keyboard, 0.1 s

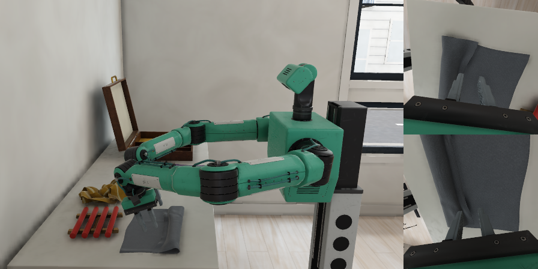R -170 624 1299, 34 94 -1, -94 34 -2, 29. L -169 623 1120, 32 95 1, -95 32 -2, 29. Base. Camera 686, 0 25 97, 100 -2 0

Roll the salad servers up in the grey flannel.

L> a1
